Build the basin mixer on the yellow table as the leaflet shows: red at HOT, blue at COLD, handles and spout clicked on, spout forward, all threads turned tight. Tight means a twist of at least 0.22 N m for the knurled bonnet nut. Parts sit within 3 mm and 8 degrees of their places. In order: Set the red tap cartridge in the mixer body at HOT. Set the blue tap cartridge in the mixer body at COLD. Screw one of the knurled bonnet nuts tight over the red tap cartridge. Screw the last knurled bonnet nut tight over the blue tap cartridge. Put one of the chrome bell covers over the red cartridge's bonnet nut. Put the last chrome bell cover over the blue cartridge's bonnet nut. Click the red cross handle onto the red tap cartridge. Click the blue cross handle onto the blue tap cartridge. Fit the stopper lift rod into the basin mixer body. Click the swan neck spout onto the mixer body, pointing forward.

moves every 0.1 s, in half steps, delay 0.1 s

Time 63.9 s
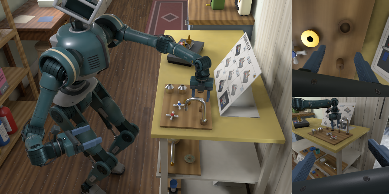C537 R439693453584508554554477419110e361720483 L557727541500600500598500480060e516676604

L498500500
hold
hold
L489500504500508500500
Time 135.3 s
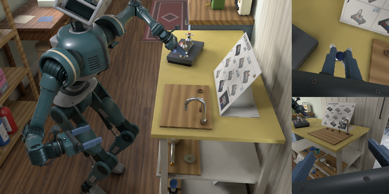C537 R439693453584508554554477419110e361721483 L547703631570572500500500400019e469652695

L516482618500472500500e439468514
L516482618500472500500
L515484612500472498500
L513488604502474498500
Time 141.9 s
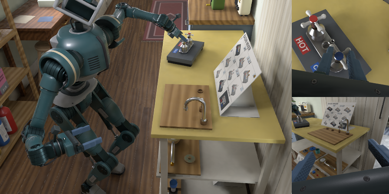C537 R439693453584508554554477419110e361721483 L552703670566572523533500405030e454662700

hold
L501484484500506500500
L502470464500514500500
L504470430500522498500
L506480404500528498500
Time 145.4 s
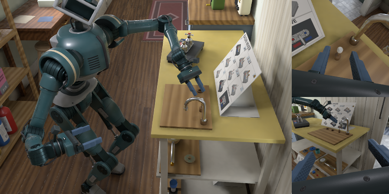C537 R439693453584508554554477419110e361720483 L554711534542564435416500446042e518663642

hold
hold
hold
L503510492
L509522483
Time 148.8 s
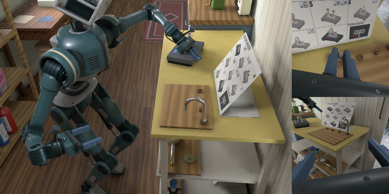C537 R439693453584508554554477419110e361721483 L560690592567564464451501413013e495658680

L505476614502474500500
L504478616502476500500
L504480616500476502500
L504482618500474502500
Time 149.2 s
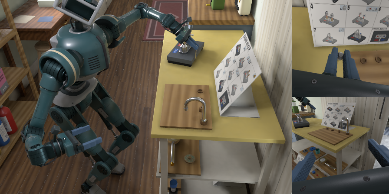C537 R439693453584508554554477419110e361721483 L561686614572565475466501406013e481660690

L504484618502474500500
L502486616502474500500
L504488618502474500500e444518521
L502492618500476500500e446518517
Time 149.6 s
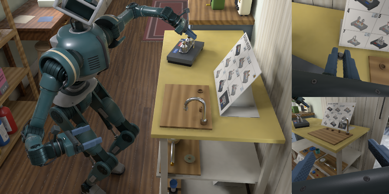C537 R439693453584508554554477419110e360721483 L562683639575565489484502401013e469662696

L502496618500476500500e447520515
L502502618502474500500
L502514618502474500500
L501526612502476502500
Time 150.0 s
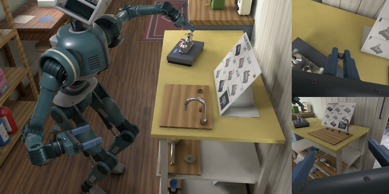C537 R439693453584508554554477419110e361720483 L563684667576565505504503400013e458665699

L500544595500476500500
L502562571500478500500
L501560541502486500500e487506502
L499544516502494500500e494506501
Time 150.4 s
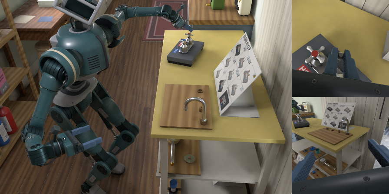C537 R439693453584508554554477419110e360721483 L563694679574566514516503401013e453666700

L499522504e498504500
hold
hold
hold
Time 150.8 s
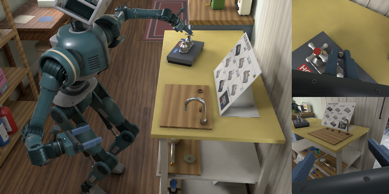C537 R439693453584508554554477419110e361720483 L563697680574565515517503402013e453666700

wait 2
L498506498
L499512496
L500516498
L500514500
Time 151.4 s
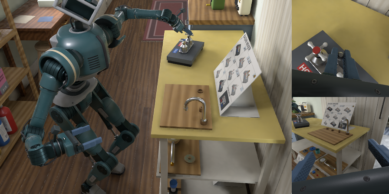C537 R439693453584508554554477419110e360720483 L563699679574566515517503401013e453666700

L500512500
L500510500
hold
L500502500
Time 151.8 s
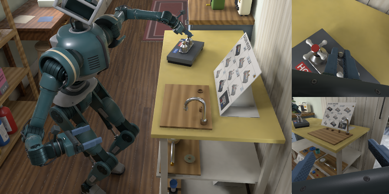C537 R439693453584508554554477419110e360720483 L563701679574565515517503401013e453666700

hold
hold
L500510500
L500520500
L500524500
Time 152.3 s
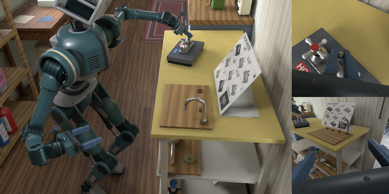C537 R439693453584508554554477419110e360720483 L563703679574565515517503402013e453666700

L500520500
hold
L500504500
hold
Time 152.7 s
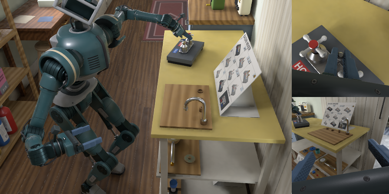C537 R439693453584508554554477419110e360720483 L563706679574565515517503402013e453666700

hold
L500502500500500500510
L500502500500500500509
hold
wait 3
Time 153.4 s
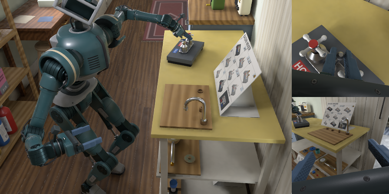C537 R439693453584508554554477419110e360720483 L563706679574565515517503402022e453666700

L500486500
L500462498
L499440484500502500500
L496428455498504500500e517504497
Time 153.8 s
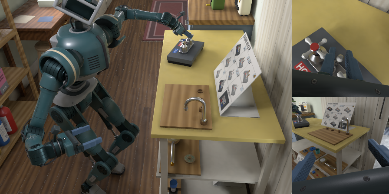C537 R439693453584508554554477419110e360720483 L562697677574565514516503401022e453666700

L494438426498506500500
L493460401500506500500
L492480391500506498540
L491490387498506498540
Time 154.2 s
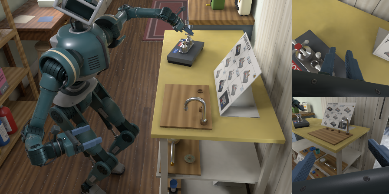C537 R439693453584508554554477419110e360721483 L561690659575565511512503401024e461665698

L491492387498506500540
L491494385500506500500
L491496385500506500500
L489496385498506500500
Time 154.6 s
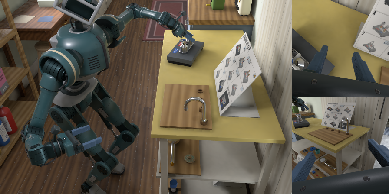C537 R439693453584508554554477419110e360721483 L559689635576565508508502400060e476661693

L489496385498506500500
L489496385500506498500e588478438
L491496385500506498500e587474430
L491496385498506500500e583474421
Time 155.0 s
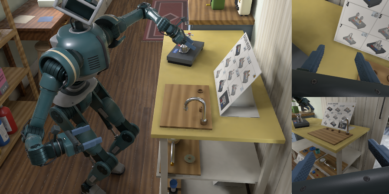C537 R439693453584508553554477419110e360720483 L557688611577564504504502400064e494656681

L489498385498506500500e578478414
L489498387500506500500e570480409
L489498387500506500500e563482405
L489500387498506500500e554486400
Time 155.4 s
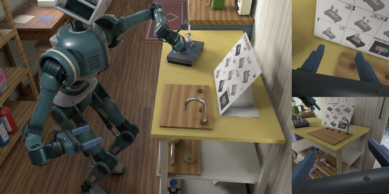C537 R439693453584508554554477419110e360721483 L554687584577564501499502400064e510652661

L489498385498506498500e546486396
L489500385500506500500e538488395
L489500387500506500500e529492391
L487502386498506500500e520496394
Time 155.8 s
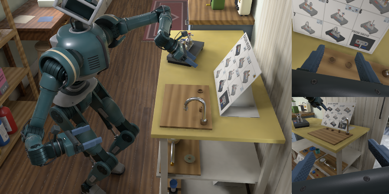C537 R439693453584508553554477419110e360720483 L552687563577564498496501400064e518649639

L487502386498506498500e512498395
L489502387498506498500e504498393
L489504387500508500500
L489506387500508500500
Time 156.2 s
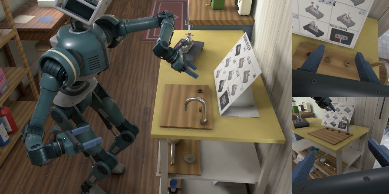C537 R439693453584508553554477419110e360720483 L550688539577564494492501400064e519649616

L488510390498506500500
L490512395498506498500
L492514413498506498500
L496516438
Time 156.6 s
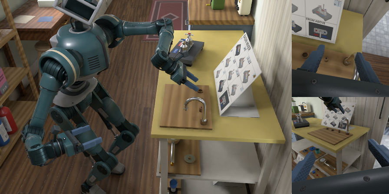C537 R439693453584508553554477419110e360721483 L547691517577563491488500401064e515651596

L499512467
L500506488500502500500
hold
hold
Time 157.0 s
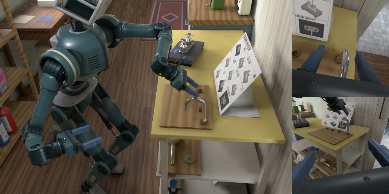C537 R439693453584508554554477419110e360721483 L547692513577563490487500401064e514653592

L507516493
L515532486
L522546479
L526548478500500500461
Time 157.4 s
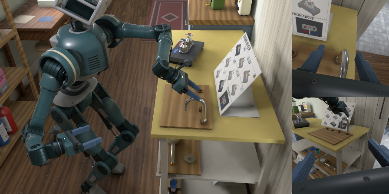C537 R439693453584508554554477419110e360721483 L550698510577563490487500401064e513656590

L521542481
L516530487
L507514493
L502504498
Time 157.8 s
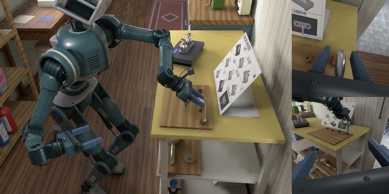C537 R439693453584508554554477419110e360721483 L554705507577563490487500401029e511660587

hold
L500500500498500500475
hold
hold
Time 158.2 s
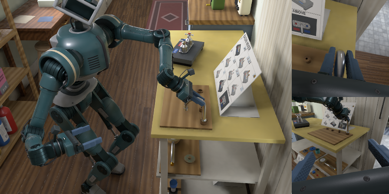C537 R439693453584508554554477419110e360721483 L554705507577563490487500401017e512660587

hold
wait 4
L500488500
L500476500
L500458500
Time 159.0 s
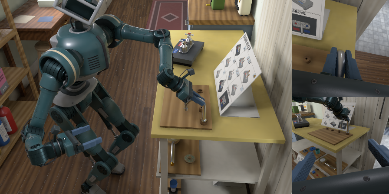C537 R439693453584508554554477419110e361721483 L554704507577563490487500401017e512659587

L499454508
L499454538500502500500
L501458575502504500500
L501462600500506502500e534466609
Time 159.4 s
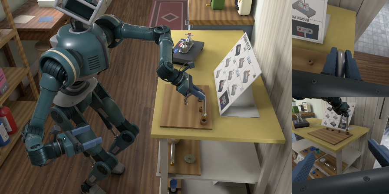C537 R439693453584508554554477419110e361721483 L553694512577563489486500401017e515654596

L501466610500506502500
L501470612502506500500
L501472612502506500500
L501472612
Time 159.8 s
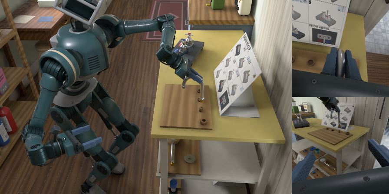C537 R439693453584508554554477419110e361721483 L554688535576563485481500402017e519649621

L501472612500504502500
L501474612502506502500
L501474612502506502500
L501476614500506502500e459500621
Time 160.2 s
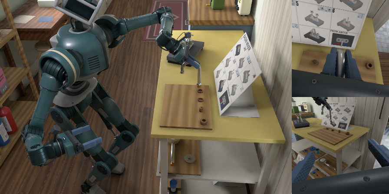C537 R439693453584508554554477419110e361721483 L554681561575564482477500403017e516649646

L501474614500506500500e449504619
L501476614502504500500e440508614
L501476612502504502500
L501480612500506502500
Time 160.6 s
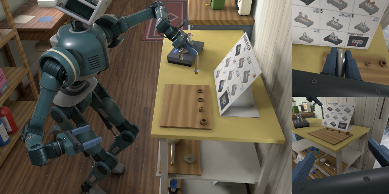C537 R439693453584508554554477419110e360721483 L554677582574564480473500404017e504650670

L501478612500506500500
L501480614502506500500
L499480613502506502500
L499482613
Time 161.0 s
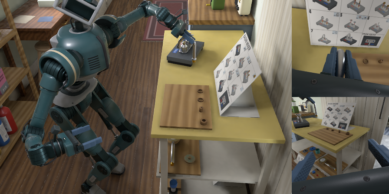C537 R439693453584508554554477419110e360721483 L554672609572565476468500405017e485657688

L501482614500504502500
L501484612502506500500
L501484614502506500500
L499486613500506500500e436534519
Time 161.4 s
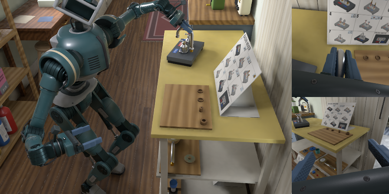C537 R439693453584508554554477419110e360721483 L554669629571566474465500406017e468663696

L499488613500506502500
L499492613502506502500
L501496614502506502500
L501500614502506500500
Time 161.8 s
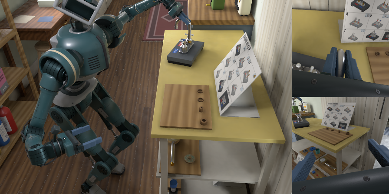C537 R439693453584508554554477419110e361721483 L554666657569566470460500408017e458669699

L499508611502506500500e475520502
L498522605
L501540591500504500500
L500556559502504502500
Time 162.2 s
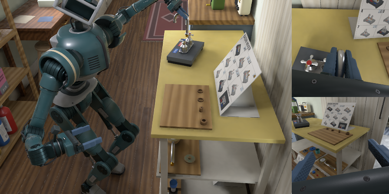C537 R439693453584508554554477419110e361721483 L554669676568566468458500409017e452672699

L500562526
L499556506e482516499
L498544502500500500500
L500522500
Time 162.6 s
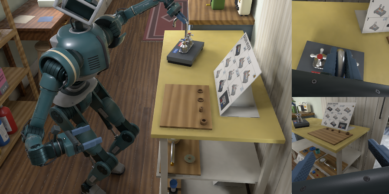C537 R439693453584508554554477419110e360721483 L554681682567567467456500410017e448675699

L500506500
hold
hold
hold
L505504497
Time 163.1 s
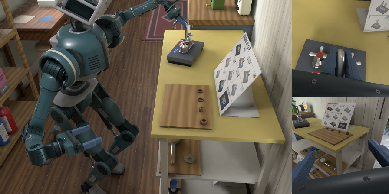C537 R439693453584508554554477419110e361721483 L554683682567567467456500410017e448675699

L507510495
L507512495
L502512498
L500512500
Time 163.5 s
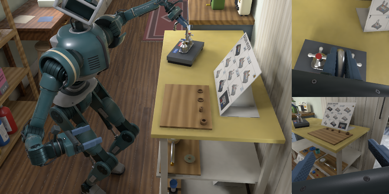C537 R439693453584508554554477419110e361721483 L556686681567567467456500410017e448675699

L498512500
L500508500
hold
hold
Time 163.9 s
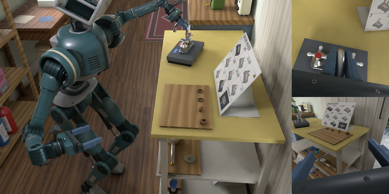C537 R439693453584508554554477419110e361721483 L555688681567567467456500410017e448675699

hold
hold
hold
L498498500
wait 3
L500504498
L500510498
L500514500
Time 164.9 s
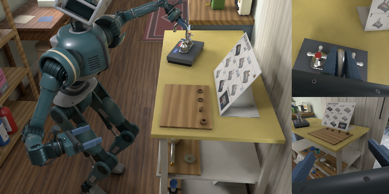C537 R439693453584508554554477419110e361721483 L555688681567567468456500410017e447675699

L500516500
L498514500
L498518500
L500522498
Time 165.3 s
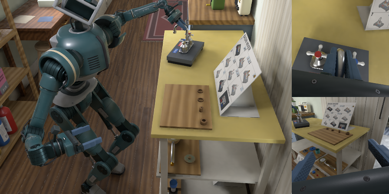C537 R439693453584508554554477419110e361721483 L555690681568566468456500410017e446676699

L502524498
hold
hold
hold
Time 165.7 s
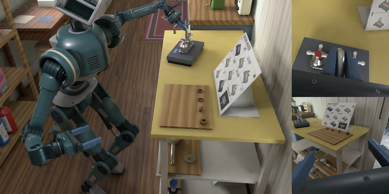C537 R439693453584507554554477419110e361721483 L555690682568566467457500410017e446676699

L503516496
L503508496
L501498496e506504499
L501492496
L501490494
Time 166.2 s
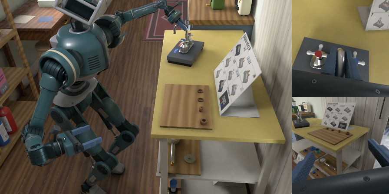C537 R439693453584508554554477419110e360721483 L555690682568566467456500410017e447677699

hold
hold
hold
L503490494502502500514
hold
